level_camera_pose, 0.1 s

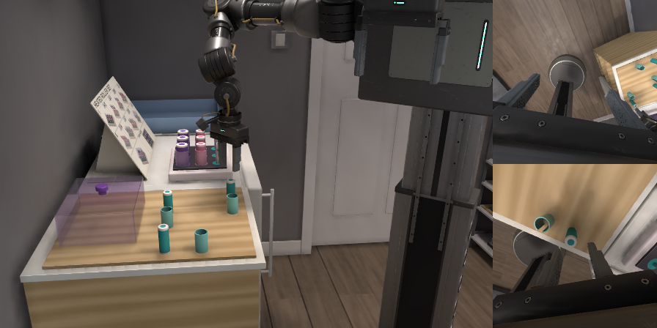R -47 498 1260, 0 100 0, -71 0 70, 43. L 240 142 767, 0 100 0, -85 0 53, 110. Base. Camera 622, 0 37 93, 100 0 0
R488625565500600500429500570043 L560536442500600500415500553110 B500500500

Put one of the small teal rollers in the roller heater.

R489627563500600500429500570043 L560535442
